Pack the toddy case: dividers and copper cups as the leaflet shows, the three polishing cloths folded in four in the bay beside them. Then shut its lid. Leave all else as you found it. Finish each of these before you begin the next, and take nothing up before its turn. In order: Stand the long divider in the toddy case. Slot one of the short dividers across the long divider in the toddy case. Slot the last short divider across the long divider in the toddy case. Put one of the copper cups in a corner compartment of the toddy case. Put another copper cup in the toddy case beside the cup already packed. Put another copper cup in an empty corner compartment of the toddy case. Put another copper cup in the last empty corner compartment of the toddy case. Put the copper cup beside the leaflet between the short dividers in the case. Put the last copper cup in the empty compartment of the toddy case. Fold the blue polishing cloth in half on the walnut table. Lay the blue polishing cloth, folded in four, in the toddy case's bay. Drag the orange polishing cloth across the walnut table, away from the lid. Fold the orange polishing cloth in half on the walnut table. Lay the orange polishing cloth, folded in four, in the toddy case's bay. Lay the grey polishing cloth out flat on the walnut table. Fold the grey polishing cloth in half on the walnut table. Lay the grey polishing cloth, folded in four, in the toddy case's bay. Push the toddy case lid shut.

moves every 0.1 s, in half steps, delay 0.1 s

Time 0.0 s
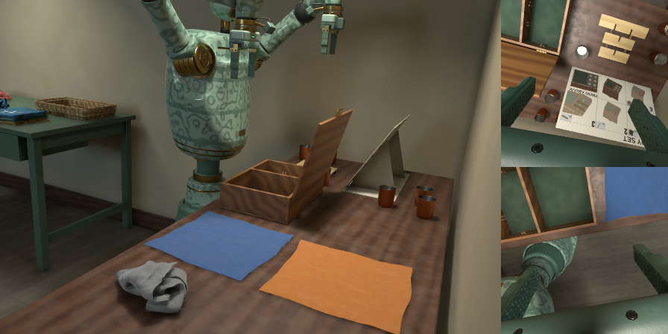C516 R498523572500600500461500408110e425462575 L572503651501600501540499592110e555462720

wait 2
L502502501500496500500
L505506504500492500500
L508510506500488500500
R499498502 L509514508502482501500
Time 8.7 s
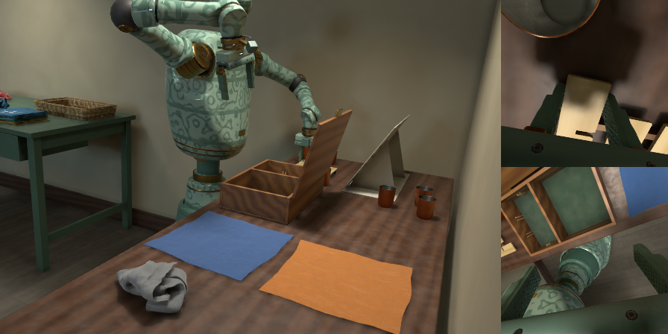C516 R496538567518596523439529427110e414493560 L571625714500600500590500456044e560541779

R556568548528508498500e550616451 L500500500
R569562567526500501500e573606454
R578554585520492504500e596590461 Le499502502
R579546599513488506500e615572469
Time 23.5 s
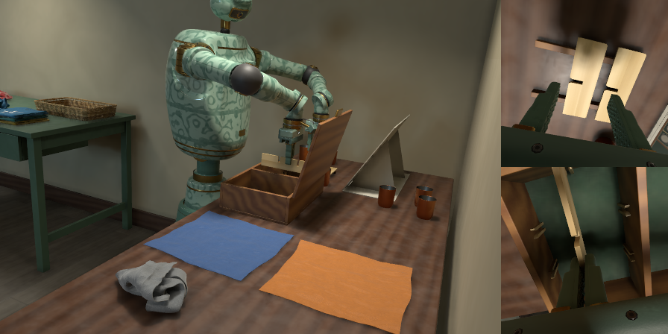C516 R542601620500600500456500410004e499524565 L578605692500600500590500456057e572529762

R499510502
R500510500 L499500502
R498512499
R500512500
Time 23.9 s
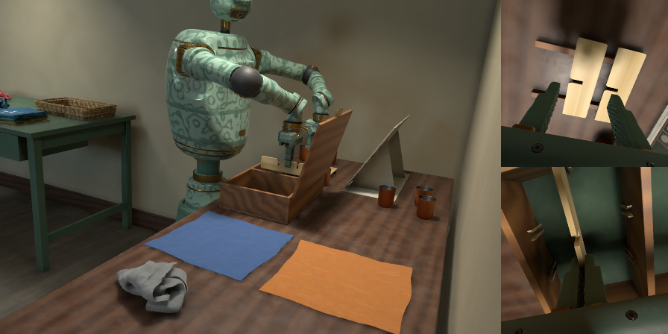C516 R542603620500600500456500410004e500525565 L578605693500600500590500456057e572529762

R500510500
R500510500
R499510502
R499512502
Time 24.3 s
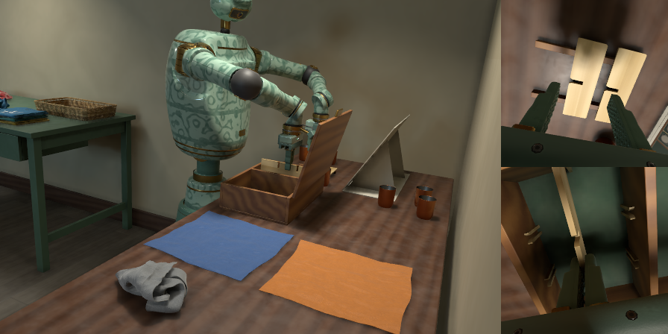C516 R542606620500600500456500410004e500527565 L578605693500600500590500456057e572529762

R499512502
R500510500
R500510500
R500512500
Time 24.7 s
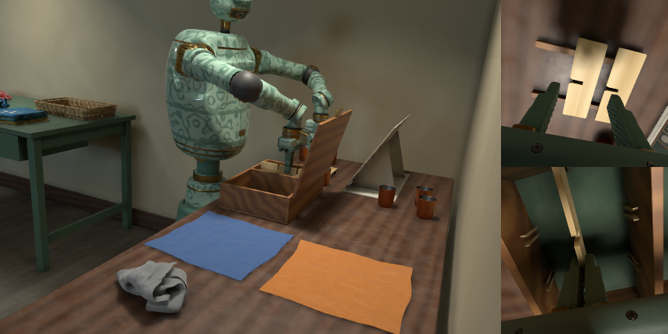C516 R542608620499600500457500410004e500528566 L578605693500600500590500456057e572529762

R500512500
R500510500
R499510502
R499512502
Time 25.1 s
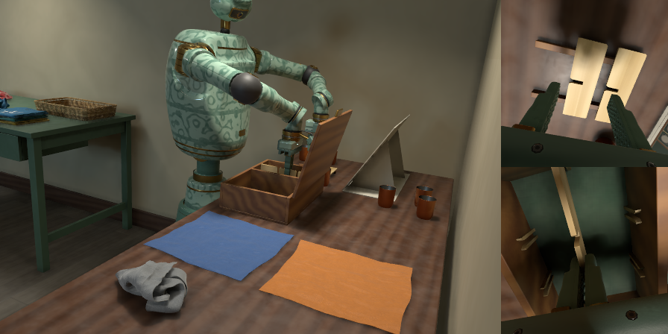C516 R542611620500600500457500410004e500530566 L578605693500600500590500456057e572529762

R499512502
R500510500
R500510500
R500512500
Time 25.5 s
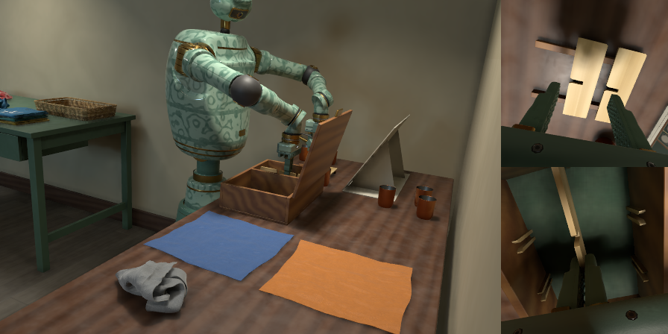C516 R542613620500600500457500410004e500532567 L578605693500600500590500456057e572529762

R500512500
R500512500
R499510502
R499510502
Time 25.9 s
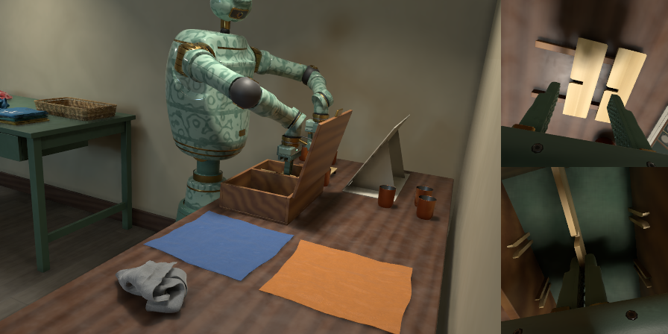C516 R542616620500600500457500410004e500533567 L578605693500600500590500456057e572529762

R500512500
R500510500
R500508500
hold
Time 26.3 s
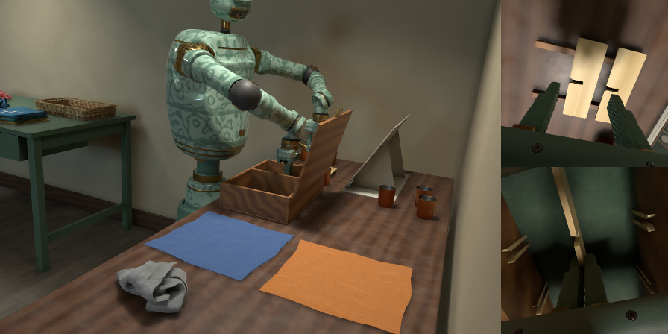C516 R542618620500600501457500410004e500535567 L578605693500600500590500456057e572529762

R499502502
R499502502
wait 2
R499504502
R499508502
R499510502
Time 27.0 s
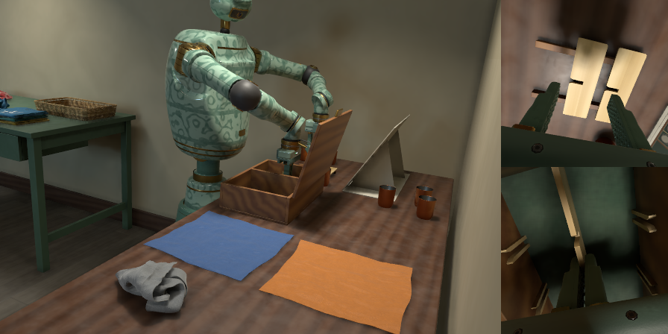C516 R542618620500600500457500410004e500535567 L577605693500600500590500456057e572529762

R499512502
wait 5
R500500500500500500500
hold
hold
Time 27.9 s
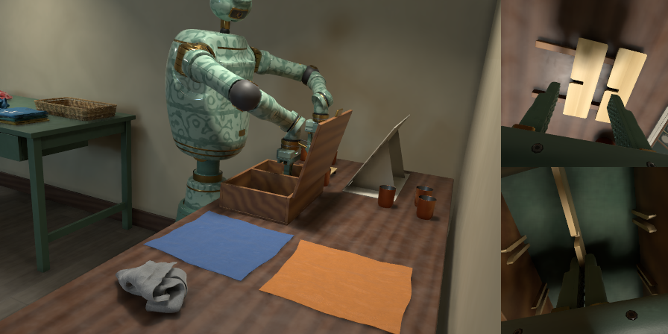C516 R542618620500600500457500410004e500535567 L578605693500600500590500456057e572529762

R500500500
hold
hold
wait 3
R500500500500500500522
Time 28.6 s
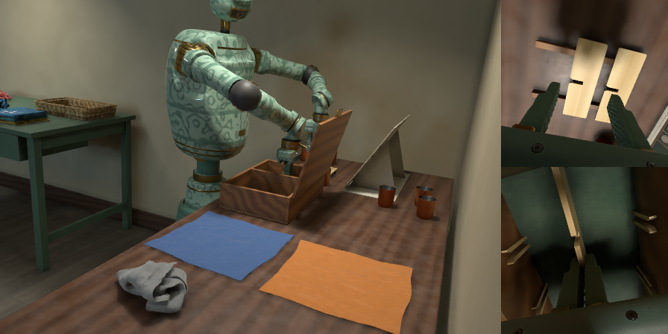C516 R542618620500600500457500410004e500535567 L578605693500600500590500456057e572529762

hold
hold
hold
R497498500
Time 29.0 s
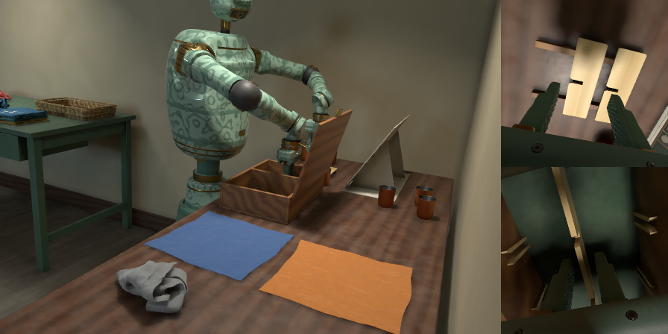C516 R543618620500600500457500410026e500535567 L578605693500600500590500456057e572529762

hold
hold
hold
R499494502 L500506500
R499486502 L500512500500500500497
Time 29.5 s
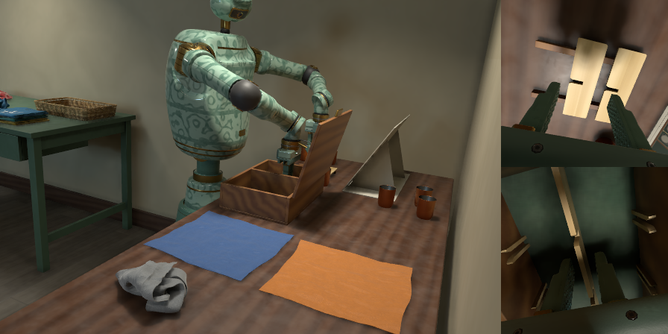C516 R542618620500600500457500410026e500534567 L578605693500600500590500456057e572530762

R499466502 L499520502
R499448502 L499526502
R500434503 L500532500
R505428504499502502505 L499536502501500498500
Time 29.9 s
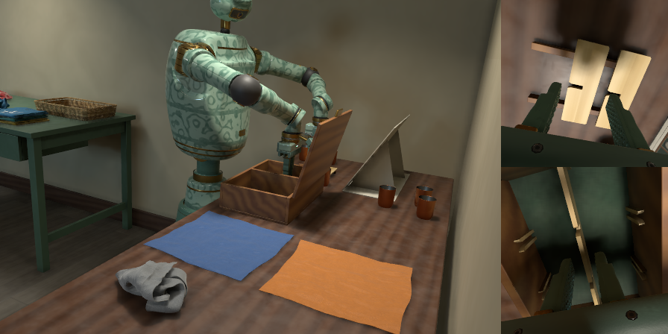C516 R542608620501600500457500410026e500528566 L578611693499600500590500456054e572532761

R509426508 L500538503
R512428510502500501504 L502536501
R512438510 L500532500
R513448509 L498526499
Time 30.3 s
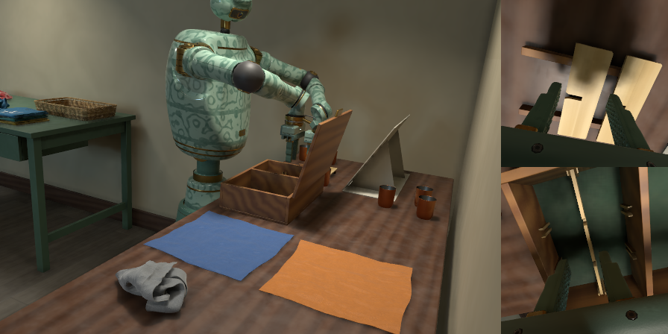C516 R545594622500600500456500410035e501519566 L578618693500600500590500456054e571536760

R509460508 L499520502
R506472505 L502514501
R503486503
hold
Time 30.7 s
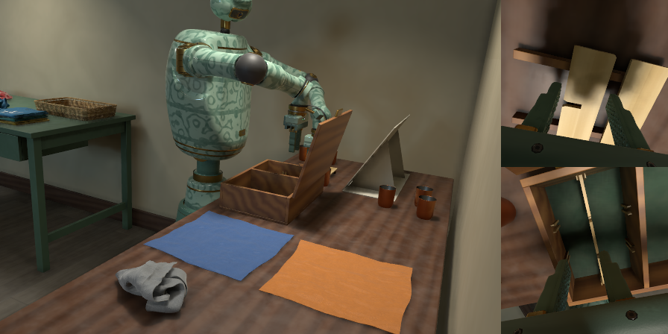C516 R546588623500600500457500410035e503515567 L578622693500600500590500456054e571538759

hold
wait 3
L497498500
hold
L499498502
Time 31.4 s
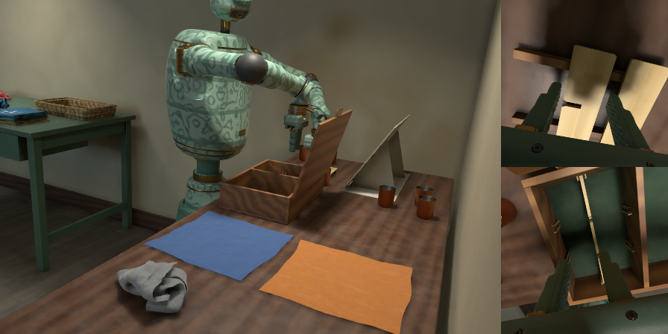C516 R547588623500600500457500410035e503515567 L578621693500600500590500456054e571538759

hold
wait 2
L500502500
L500504500
L498508499
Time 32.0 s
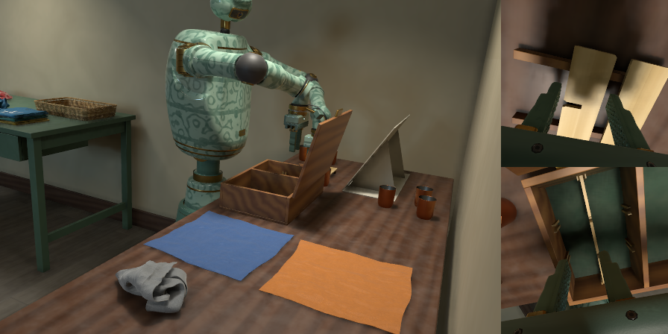C516 R547588623500600500457500410035e503515567 L578622693500600500590500456054e571538759

L498510499
L499510502
L499510502
L500508500
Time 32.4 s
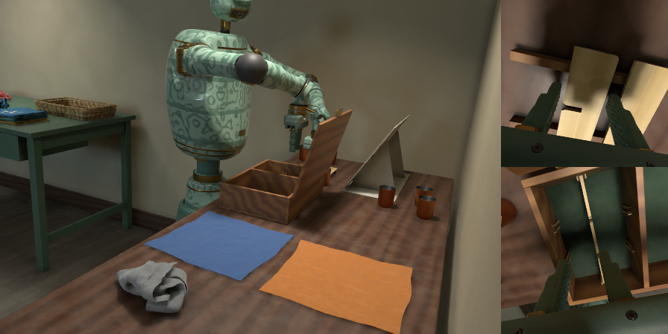C516 R547588623500600500457500410035e503515567 L578624693500600500590500456054e571540759

hold
L500502500
hold
hold
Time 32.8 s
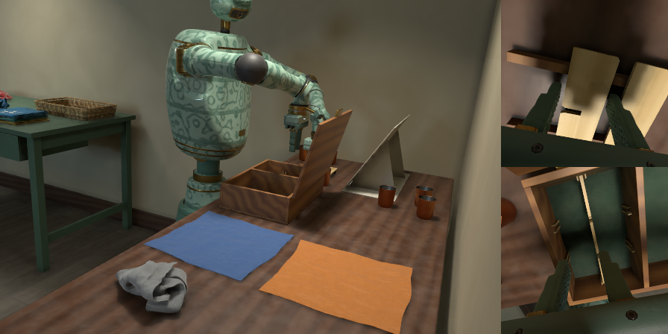C516 R547588623500600500457500410035e503515567 L578625693500600500590500456054e570540759

hold
L498498499500500500493
hold
L500498500500500500493
hold
